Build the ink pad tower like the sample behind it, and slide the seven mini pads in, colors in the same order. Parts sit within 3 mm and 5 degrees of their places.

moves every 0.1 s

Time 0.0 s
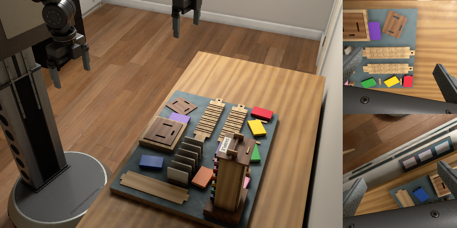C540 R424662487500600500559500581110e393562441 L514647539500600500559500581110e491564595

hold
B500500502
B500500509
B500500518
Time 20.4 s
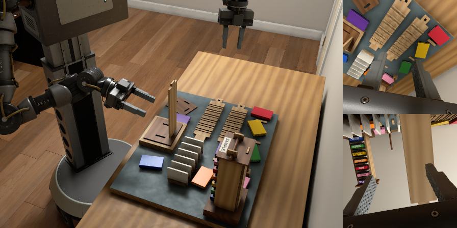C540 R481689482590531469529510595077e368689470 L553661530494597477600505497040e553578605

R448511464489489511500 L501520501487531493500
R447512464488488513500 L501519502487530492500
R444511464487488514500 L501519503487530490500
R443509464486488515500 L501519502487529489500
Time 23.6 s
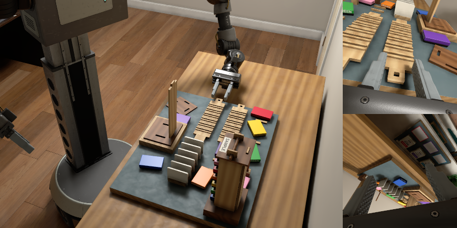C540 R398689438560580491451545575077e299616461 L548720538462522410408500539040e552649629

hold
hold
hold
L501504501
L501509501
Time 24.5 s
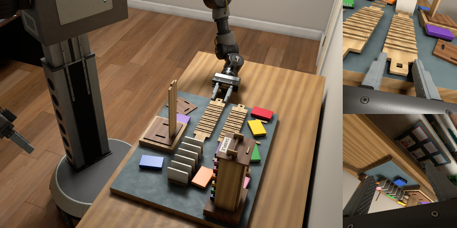C540 R398689438560580491451545575077e299616461 L548725538463522410408500538040e550653628

hold
L500500500500500500500
hold
hold
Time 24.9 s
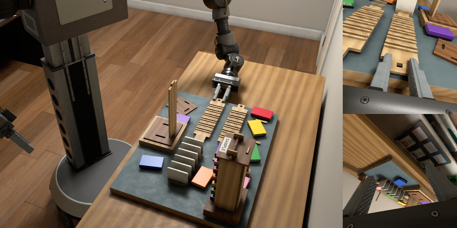C540 R398689438560580491451545575077e299616461 L548725538463523410408500538026e550653628

hold
L500499500
L500494500
L500487499
L501477497503500498500
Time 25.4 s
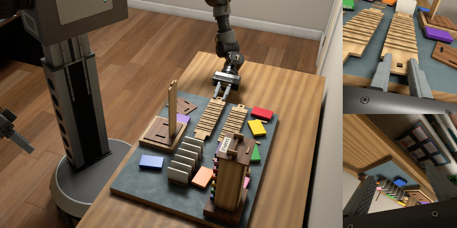C540 R398689438560580491451545575077e299616461 L548722537463524410408500538026e551651629

L502469493506500497500
L502464489509500496500
L500464487511500496500
L499463485512500495500e506462511
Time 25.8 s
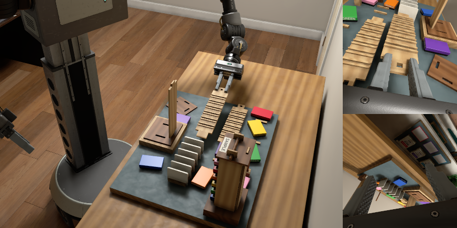C540 R398689438560580491451545575077e299616461 L549707533465538414407500537026e556633632

L498464486513501495500e503470510
L497465487513501494500e503471504
L495466487514500494500e504469496
L493466486515500494500e505467488
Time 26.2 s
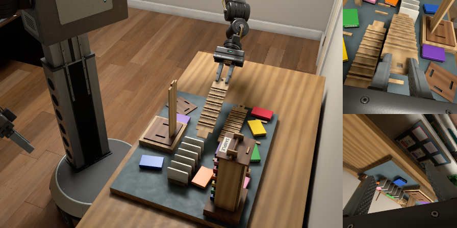C540 R398689438560580491451545575077e299615461 L547693527470558424407501538026e558620634

L491466486516500494500
L488466486518500493500
L485466486519500492500
L482465486520500492500
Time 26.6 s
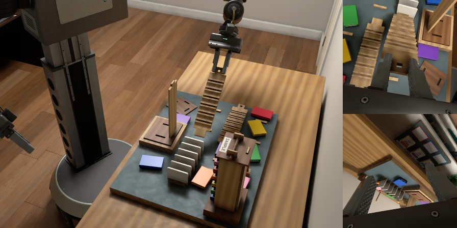C540 R398689438560580491451545575077e299615461 L542679521477578442407501538026e559605623

L478464487522500491500e494447444
L474465488524500491500e486442435
L470467488524500491500e477443430
L465470488524500491500
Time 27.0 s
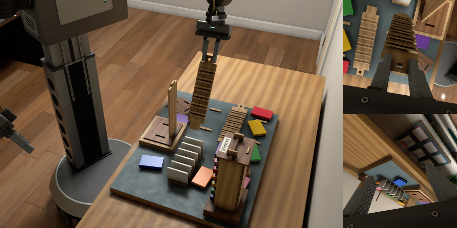C540 R398689438560580491451545575077e299616461 L531664517489595471408501538026e554583598

L461474489524500491500
L457479488524500491500
L454484485523500491500e441468425
L452492481520500492500e436478428
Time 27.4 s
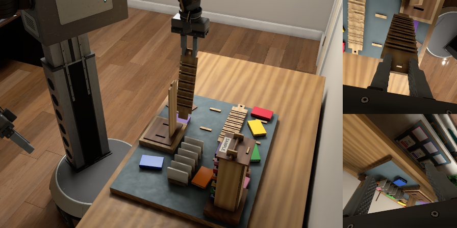C540 R398690438560580491451545575077e299616461 L513656511502600504408501538026e534566567

L453498478517500493500e436492434
L461504475512500496500e446504446
L471509475507500498500
L483509480503500499500
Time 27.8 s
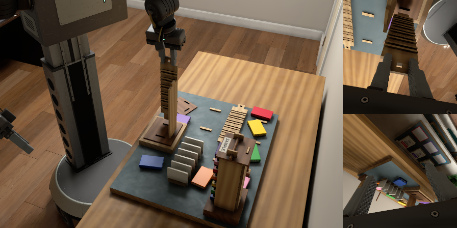C540 R397690438560580491451545575077e299616461 L498658501508598520408500538026e511565544

L492507487
L497504494500500500500
L499501498
hold
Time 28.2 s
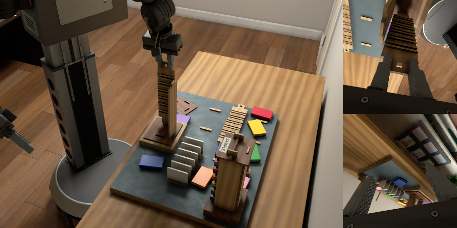C540 R398689438560580491451545575077e299616461 L497659498509597521408500538026e507568540

hold
hold
L502500500
L503500500
hold
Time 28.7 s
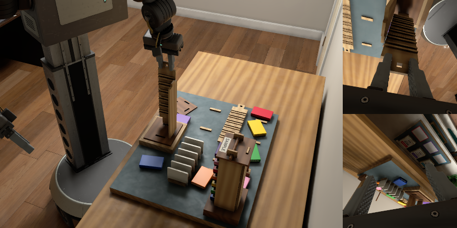C540 R398689438560580491451545575077e299616461 L497659498509597521408500538026e507568540

L501500500
L500502500
L500505500
L500508500
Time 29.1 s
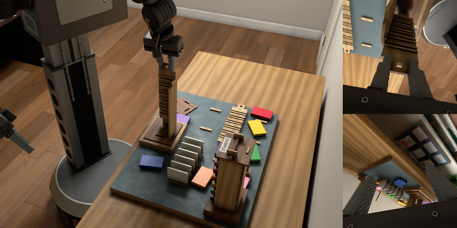C540 R397689438560580491451545575077e299616461 L497661498509597521408500538026e508568540

L500510500
L500512501
L500513501
L500512500
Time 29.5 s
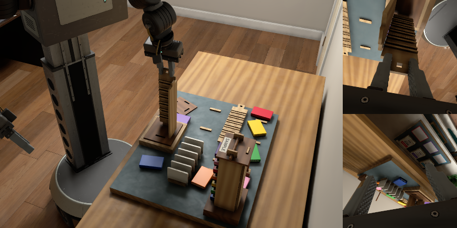C540 R398689438560580491451545575077e299616461 L497666498509597521408500538026e509571539

L500510500
L500505500
hold
L500501500
hold
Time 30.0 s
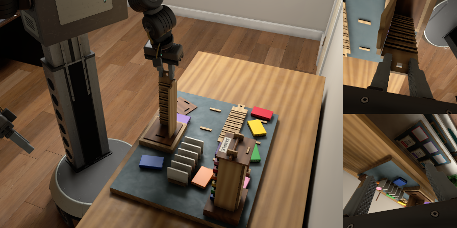C540 R397689438560580491451545575077e299616461 L497668498509597521408500538026e509573538

hold
L500501500500500500512
hold
hold
hold
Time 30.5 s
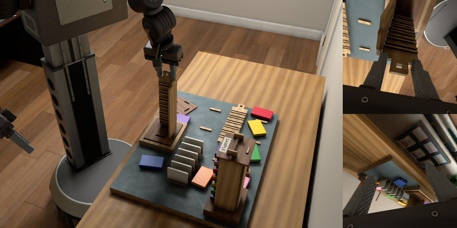C540 R398690438560580491451545575077e299616461 L497668498509597521408500538038e509573538

hold
hold
L500496500
L500491499
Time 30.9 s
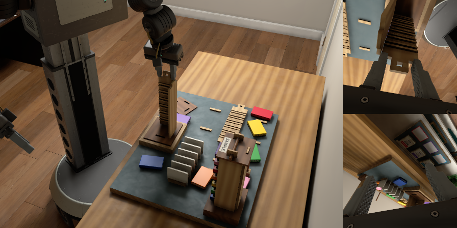C540 R398689438560580491451545575077e299616461 L497667498509597521408500538038e509573538

L500483499499498500500
L501475499498495501500
L506475502497488502500
L516483508495479503500
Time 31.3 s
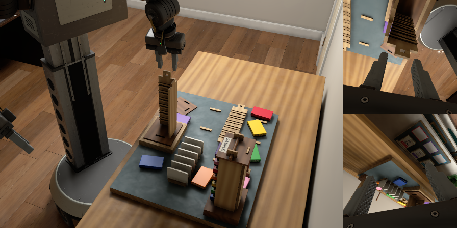C540 R397690438560580491451545575077e299616461 L499658498505598518404500527038e510568542

L522494514493472505500
L527503517493469506500
L528509517493467506500
L526513516494467506500
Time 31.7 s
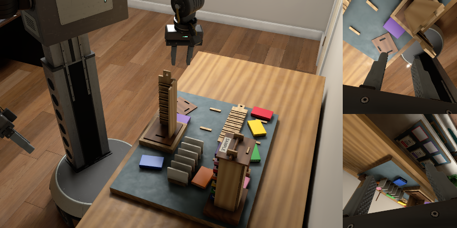C540 R398689438560580491451545575077e299616461 L510660505491599507402492482038e530572556

L525516515495467506500
L525519515496467506500e535523537
L525522514496467506503
L526524514497467507500
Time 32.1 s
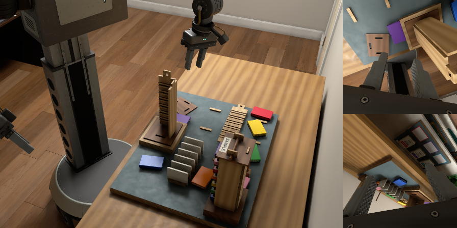C540 R397690438560580491451545575077e299616461 L520668510482598494422482440040e545582571

L526525514497467508500
L525527514497467508500
L524528513497467508500
L525529512497467508500
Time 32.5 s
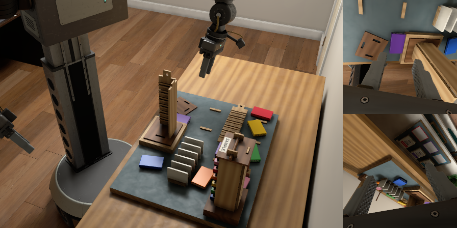C540 R398689438560580491451545575077e299616461 L531680516476595480462472412041e555596587

L525530511497468509500e512530535
L526532511498468511500e510529535
L526533511498468512500
L526532511497468512500
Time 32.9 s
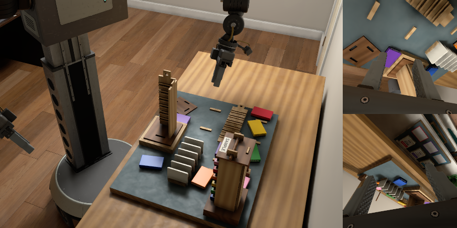C540 R398690438560580491451545575077e299616461 L541693520474590466510467406041e560609602

L526532510497469512500
L527532510497470514500
L528532509497470515500
L528531509498470516500
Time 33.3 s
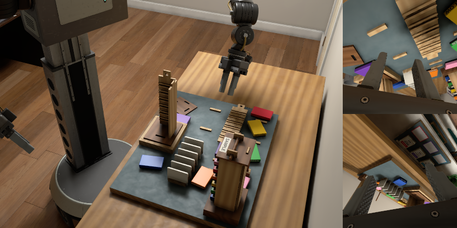C540 R398689438560580491451545575077e299616461 L553706524475583451556471422041e560622614

L528529509498472518500
L529528508498473519500
L527525508498475518500
L524520507499479517500
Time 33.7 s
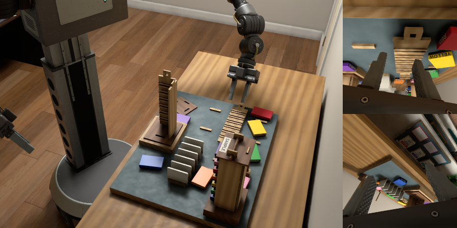C540 R398689438560580491451545575077e299616461 L565718528474575440586490450041e558632619

L518513505499485513500
L512508502500490509500
L506505501500494505500e500502498
L502501500
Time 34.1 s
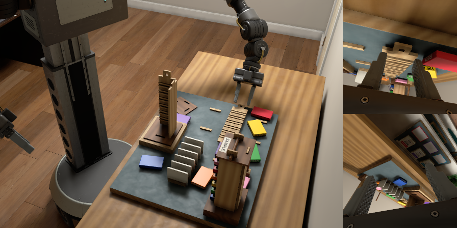C540 R398690438560580491451545575077e299616461 L569721529473572436593500462041e557636619

hold
hold
hold
L500505501
L500510502
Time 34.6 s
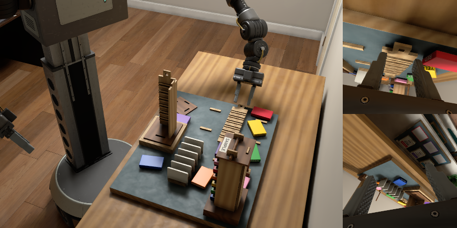C540 R398689438560580491451545575077e299616461 L569721529474572436593500462041e557636619

L500512502
L500511500
L499507500
L500503500499500500460
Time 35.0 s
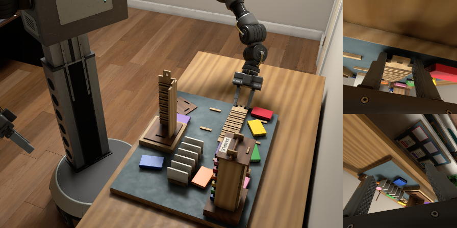C540 R398689438560580491451545575077e299616461 L569726529473572436592500462041e557639618

hold
L500500500500500500500
hold
L500499500
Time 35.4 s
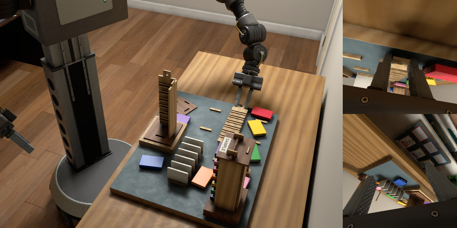C540 R398689438560580491451545575077e299616461 L569726529473572436592500462026e557639618

L500494500
L500486500500501499500
L498474496497503498500
L494462490494506496500
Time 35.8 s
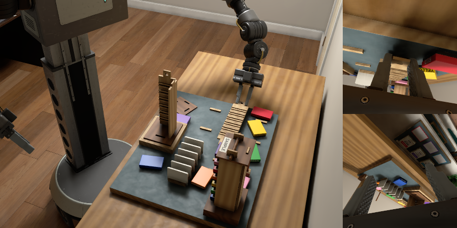C540 R398689438560580491451545575077e299616461 L569720529473572435592498460026e557636620

L489452483491508493500
L485445477489509491500
L481442473488510490500
L478442471488511489500e503481501
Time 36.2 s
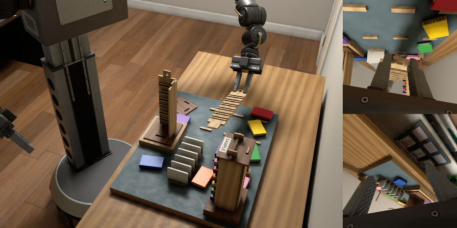C540 R398689438560580491451545575077e299616461 L563699520473565429585481451026e558629624

L474445470489511489500e504480495
L472446470489511488500
L469449470490512487500
L467451470491513485500
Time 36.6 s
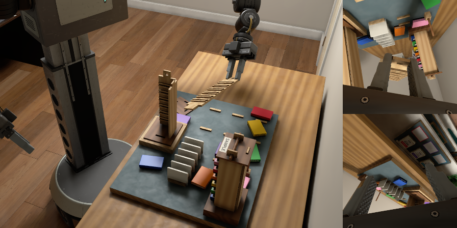C540 R398689438560580491451545575077e299616461 L552676507473559424570458442026e560621621

L465455471491513483500
L462457471491514482500
L460461473492515481500e502478473
Re500499500 L459465474493517479500
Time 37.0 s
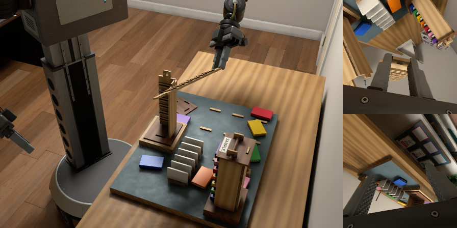C540 R398689438560580491451545575077e299615461 L536658495472557423544436437026e560613612

L460472477493518477500
L460479479494519476500e496478467
L463482482494519476500
L464488486494520475500
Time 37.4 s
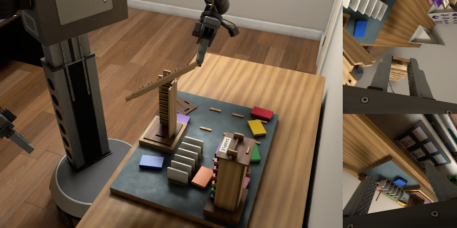C540 R398689438560580491451545575077e299616461 L520649486472560425501422437026e559604598

L468493490494521476500
L471496491494521476500
L474500493494521476500
L476503495494522476500
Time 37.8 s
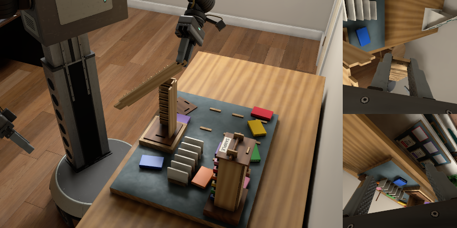C540 R398689438560580491451545575077e299616461 L507647482472564429455426450026e556598587

L478505497493522477500
L480506499493522477500
L482508500493523477500e493491486
L485509501493523477500
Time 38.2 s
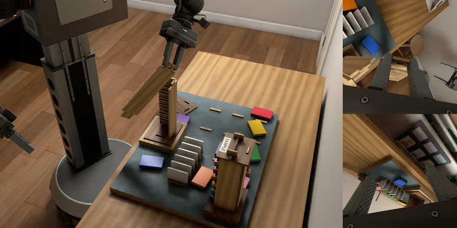C540 R398690438560580491451545575077e299616461 L499650482472567431420444478026e553594580

L486510502493523477500
L488511503492522478500
L490512503492523478500
L491512504492522480500
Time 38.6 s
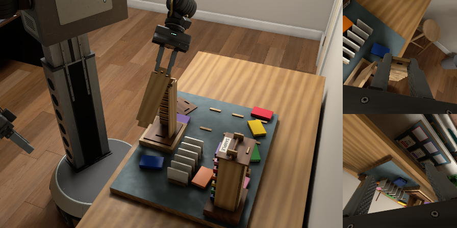C540 R397690438560580491451545575077e299616461 L493654482472569433404473512026e551594577

L493509503493518483500
L495508503495514486500
L497506502496511489500
L497504502497508493500
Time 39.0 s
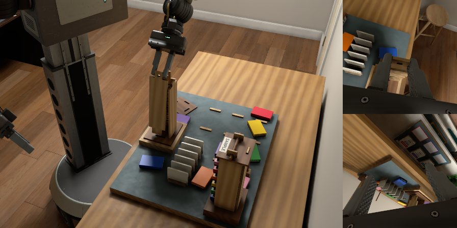C540 R398689438560580491451545575077e299616461 L491658483472569433406496535026e551595575

L499502502498504496500
hold
hold
hold
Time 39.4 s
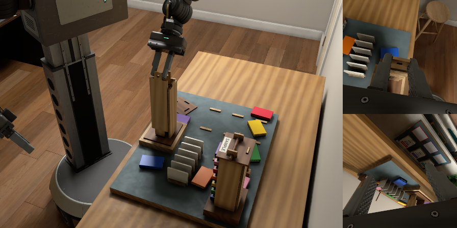C540 R398689438560580491451545575077e299616461 L491659484472569433408500538026e551595575

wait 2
L500500499
L500501500
L500503500
L500505500
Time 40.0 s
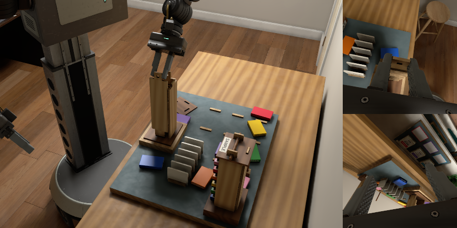C540 R398689438560580491451545575077e299616461 L491659484472569433408500538026e551596575

L500506500
L500506501
L500504501
L500502500
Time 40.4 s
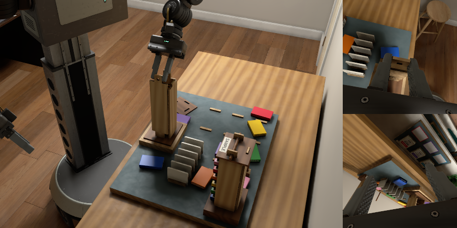C540 R398689438560580491451545575077e299616461 L491662484473569433408500538026e551598575

hold
hold
hold
L500502501
L500505501
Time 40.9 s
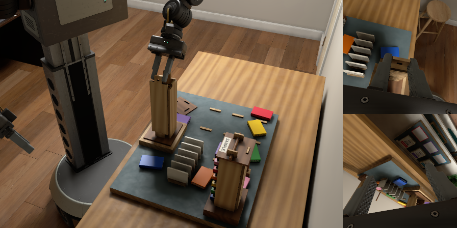C540 R398689438560580491451545575077e299616461 L491662484473569433408500538026e551598574

L500509500e501503500
L500510500
L500509500
L500507500
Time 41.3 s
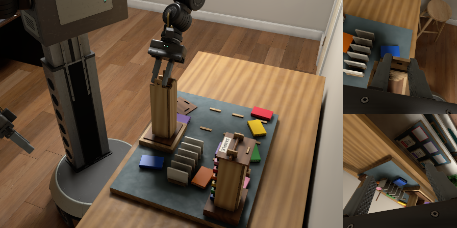C540 R398689438560580491451545575077e299616461 L491666484473569433408500538026e551600574

hold
hold
L500501501500500500512
hold
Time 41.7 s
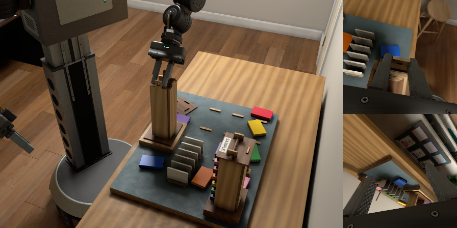C540 R398689438560580491451545575077e299616461 L491666484472569433408500538026e551601574

hold
hold
hold
hold
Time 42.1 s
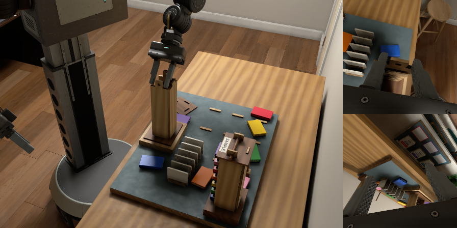C540 R398689438560580491451545575077e299616461 L491667484472569433408500538038e551601574

L501499501
L502495503
L503489506
L505480512501499500500
